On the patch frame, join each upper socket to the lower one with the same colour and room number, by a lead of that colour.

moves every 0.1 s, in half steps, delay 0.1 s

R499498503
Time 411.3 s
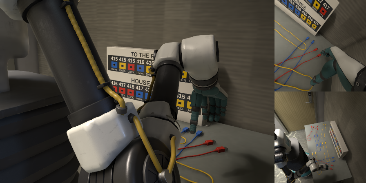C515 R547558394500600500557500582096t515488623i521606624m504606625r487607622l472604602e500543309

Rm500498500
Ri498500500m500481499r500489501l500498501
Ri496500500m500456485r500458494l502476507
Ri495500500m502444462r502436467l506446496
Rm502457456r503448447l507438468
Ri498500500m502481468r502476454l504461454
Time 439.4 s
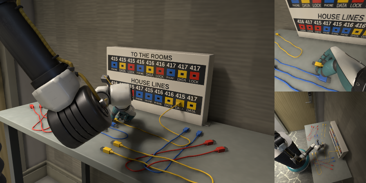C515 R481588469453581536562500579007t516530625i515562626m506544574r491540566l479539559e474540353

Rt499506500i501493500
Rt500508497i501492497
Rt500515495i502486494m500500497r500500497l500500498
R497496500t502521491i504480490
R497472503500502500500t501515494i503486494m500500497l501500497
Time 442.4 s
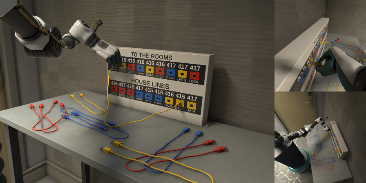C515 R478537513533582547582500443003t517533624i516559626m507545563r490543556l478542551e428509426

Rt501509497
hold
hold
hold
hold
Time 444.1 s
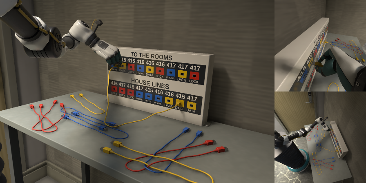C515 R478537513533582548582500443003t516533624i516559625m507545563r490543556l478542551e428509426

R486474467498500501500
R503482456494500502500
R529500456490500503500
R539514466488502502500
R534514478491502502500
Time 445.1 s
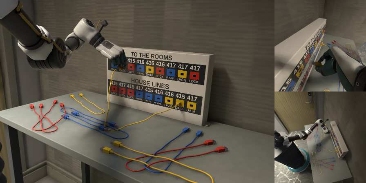C515 R484538503531586541582498443004t516533625i516558625m507545563r490543556l478542551e432517421

B501501500
B506508499
R499496498 B514518499
B520526498
B520527498
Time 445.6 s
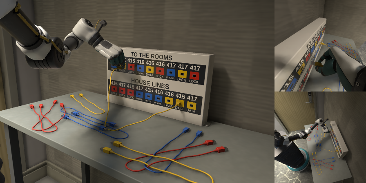C515 R481538505531586541582498443004t516533625i516558625m507545563r490543556l478542551e429517424

B513518499
hold
hold
hold
hold
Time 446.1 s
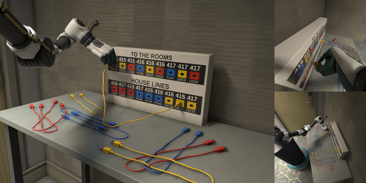C515 R474537510531586541582498442004t516533625i516558625m507545563r490543556l478542551e422517429

hold
hold
hold
hold
hold
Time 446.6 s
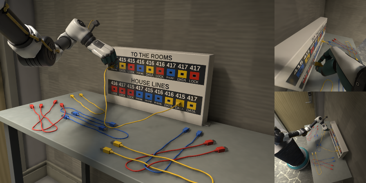C515 R473538511531586541582497443004t516533625i516558625m507545563r490543556l478542551e422517429

hold
R497496497
hold
R493494495
R489488478
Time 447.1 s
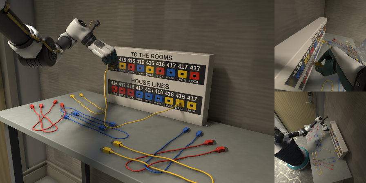C515 R474538510531586541582498443004t516533625i516558625m507545563r490543556l478542551e422517429

R486484465502500499500
R493486467500498497500
R507490484500498497500
R523500512
R529508536
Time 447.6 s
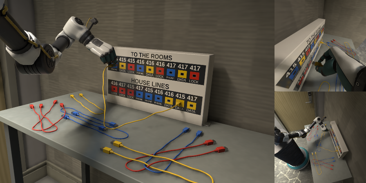C515 R474536505532585542582497443004t516533625i516558625m507545563r490543556l478542551e422522425

R522506533
R511502520t501511496i502489496
R504498507t501513496i502487496
R503496503502500499500t501509497i502491497
hold
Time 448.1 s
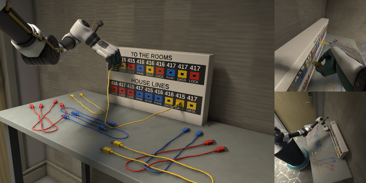C515 R478538512532585541582497443003t516534624i516558626m507545563r490543556l478542551e424515430

hold
hold
hold
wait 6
R499498506
R500498510
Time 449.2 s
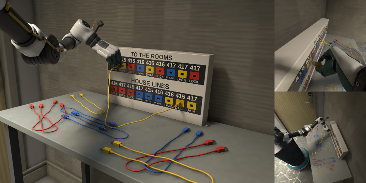C515 R479538512532585542582497443003t516533624i517558625m507545563r490543556l478542551e424515430

R502496509
R502494506
R503496503
R503496503
R501496504501504502500
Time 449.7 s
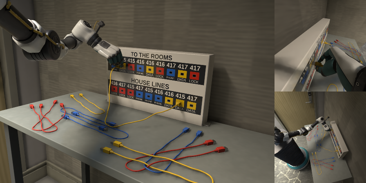C515 R480538514532585542582497443003t516533624i517558625m507545563r490543556l478542551e425512432

R498494504501506502500
R497494503501506502500
Rt503510497i501488496
R499496498500500500500t503512496i502486495
Rt503514496i502484495
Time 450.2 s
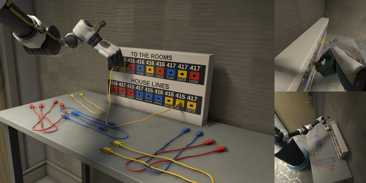C515 R480538515533585541580498440003t516534624i516559625m507545563r490543556l478542551e424508434

Rt503516495i503483494
R500498503501504502500t503519494i503480492
R500498510501510502500t503519493
R502496512501512502500
R502494512
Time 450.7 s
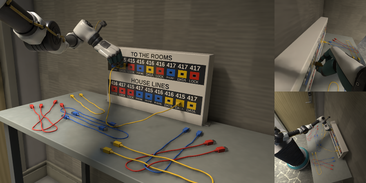C515 R480538516534585540578498437002t516534624i516558626m507545563r490543556l478542551e424505435

R502496509501502502500
hold
hold
hold
hold
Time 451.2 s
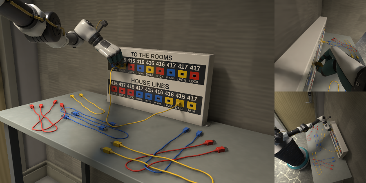C515 R480538517534586539576499435002t515535624i516559626m507545563r490543556l478542551e424498438

Rt502509498i502489497
R498498501503498497500t501500500i500499500
R495498494505496496500t500498500i500502500
R489500483507494496500t501496500i500504500
R485500476509494495500t501496500i500503499
R483498470511494494500t500497500
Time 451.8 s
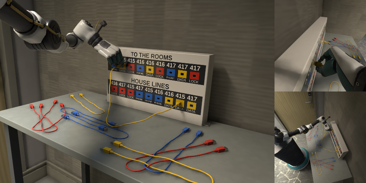C515 R480538516534584542577500437006t515533624i515562626m507545563r490543556l478542551e424506435

R488494476t500499500i500502500m500500502r500499502l500499501
Rm500499506r500498506l500499503
Rt500499500m500499504r500498504l501497504
Rm500499507r500498507l501499505
Rm500501504
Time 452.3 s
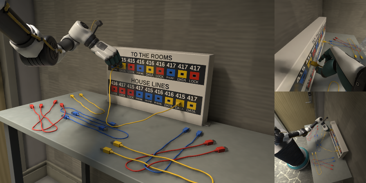C515 R478538513535581547579501439009t515530624i516565626m507544567r490542560l478540554e423516429

Rr500499505l500500503
Rm500500502r500500502
R496496498m500500502l500500502
R494496499r500500501
R493496501502500499500m500500502
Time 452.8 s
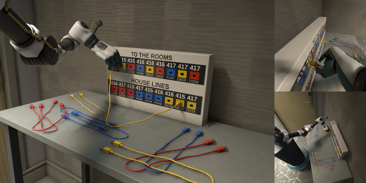C515 R478538513535581547579501439010t515529624i516565626m507544572r490540565l478539559e423516429

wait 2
Rm499499501
hold
Rt499504501i500493500
hold
Rt500504500i501493499
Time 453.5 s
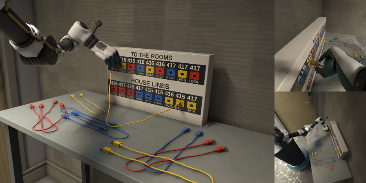C515 R477538513536581547579501439007t515530625i516562626m506543575r490540566l478540559e423516430

Rt500506500i501492500
Rt500506499i500498499
Rt500505500
Rt500503499i501491498
Rt501510497i502484496m501500497r500500498l501500499
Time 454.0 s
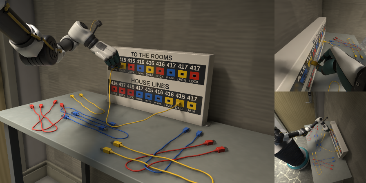C515 R477538513536581547579500439000t515536625i516558626m506543575r490540566l478540559e423516429

Rt502516494i504476492r500500497l501500497
Rt502518493i504477490m500500497
Rt501513495i503483493m500500497r500500497
R504496502t500507498i501490497m500500497r500500497l500500498
R507498502t500505498i501492497m500500497
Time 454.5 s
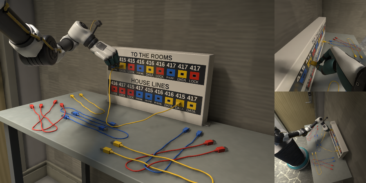C515 R477538513536581547579500439000t516541623i517551625m506543570r490540563l479540556e423516429

R507498505r500501498
R506500511t500506498i501492497r500501500
R507500515
R507500521m500500501l500500501
R508500525
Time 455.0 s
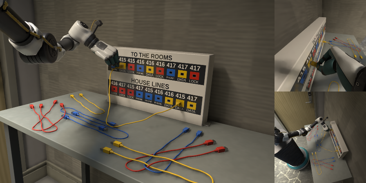C515 R478538513536581546579500438000t514538624i517548625m506543568r490541561l479540555e423514430

R509500529t501509498i501493497
R511502532t502509498i502491497
R509508529t504509498i502489496m500500499r500500499l500501499
Rt508509498i503486495
Rt509508499i502483494m500501498r500501498
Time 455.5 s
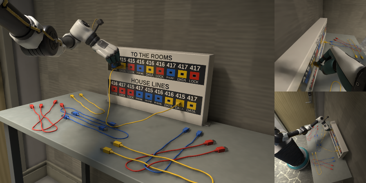C515 R478536516536581546579500438000t506544621i517554626m506543569r490541561l478540555e424509433

Rt510508498i503480492m500501498l501500499
R507512515
Rt509510497i504478492m500500498r499501498l500500498
Rt509512496i504477491
R505514506t509510497i503480492r500500499l500500499
R505514493t508500500i501492496m500499503r500499503l500500502
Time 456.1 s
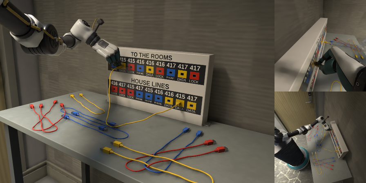C515 R479536516536581546579501438000t507544622i516555626m506544566r490542558l478541553e424508434

R504512489t507489502i498507500m500500506l500499504
R503510485t505484503i495520502m500500506r500497504l500499503
R501510486t506483503i497517502m500500506r500498504
Rt505485502i497516502l501500502
Rt501496500i496517503m500500502r500500502
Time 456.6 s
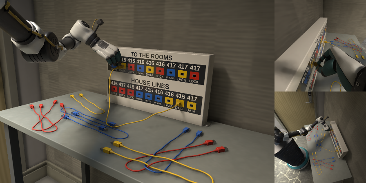C515 R479537515536580548579501439001t514532624i518553622m506544572r490539563l478540556e424513431

R498508494i496517503r500500502
Rt499503500i499502501r500501501l500500502
Ri500497500r500501501
Rr500501501
hold
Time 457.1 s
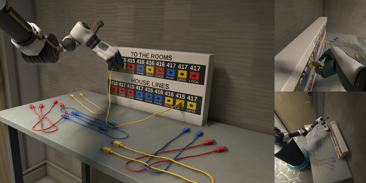C515 R479539514536581547579501439013t515528624i515568626m506544574r490540565l478540559e424514430

Rt499497500i500501500
Ri500502500
hold
Rt500499500
R497494497
R497492497
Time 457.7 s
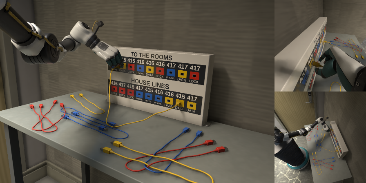C515 R479538514536581547579501439015t515526624i515567626m506544574r490540566l478540559e424514430

R497490497
R496484495
R495476494
R493476495
R493480495
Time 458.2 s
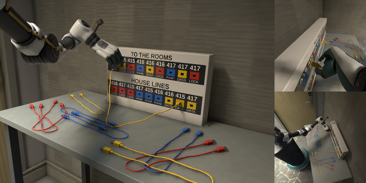C515 R479536514536581547579501439015t515526624i515568626m506544574r490540566l478540559e424514430

hold
hold
hold
R494504489t500501500i500499500
R492514484t501507499i501493499m500500499r500500499
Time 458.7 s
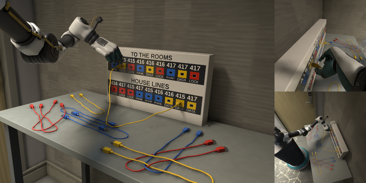C515 R478534513536581547579501439015t515526624i515568626m506544574r490540566l478540559e423514430

R494518487t500505500i500496500m500499500r500499500
R498512494t501507499i501494499r500500499
R499504498t500500501i499500500m500500501r500500501
R499500498t500505498i501493498m500500499r500501499
Rt499498501i499502501m500501500r500500501
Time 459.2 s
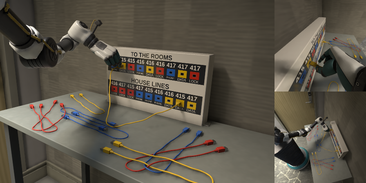C515 R477538512536581547579500439006t515532624i516562625m506543574r490540566l478540559e423517429

hold
Ri499504501
Rt500505500i501495500
Rt501507500i501494500
Rt500507500
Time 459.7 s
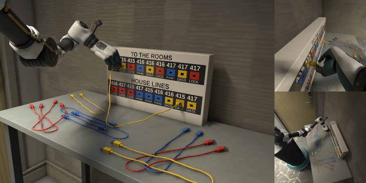C515 R478538512536581547579501439004t515533625i516561626m506544574r490540566l478540559e423517429

Rt500506500i500494500
Rt500506500i501494500
Rt500500499i501494499
R499496498t501504498i501496498r500500499
R502496499t501508497i501493497m500500498r500500498l501500499
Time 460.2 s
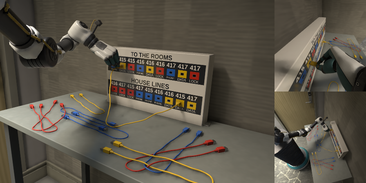C515 R477538512536581547579501439000t515538625i517553626m506544574r490540566l478540559e423517429

R501496502t501509497i501496498m500500497r500500497l501500498
R502496506m500500497r500500497
R500496510i501494498m500500497l500500498
R501496514t501507498i501492497m500500497r500501498l500500498
R505498519t501508498i501491497r500501498l500500498
